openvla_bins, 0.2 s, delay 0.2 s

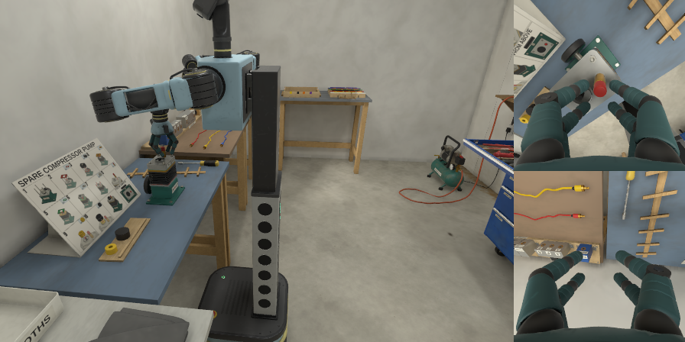R -382 -348 1578, -29 75 59, -14 58 -80, 44, tips 19 -30 131, 19 30 131, -19 30 131, -19 -30 131. L -389 -83 1287, 1 91 42, 75 -28 60, 26, tips 18 21 131, 19 -21 131, -19 -21 131, -19 21 131. Base. Camera 667, 0 -91 -42

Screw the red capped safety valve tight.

128 128 128 128 128 128 100 128 128 128 128 128 128 128 128 128 128 128 128 128 126 134 127 48 91 60 128 128 128 128 128 128 128 128 128 128 128 128 128 128 128
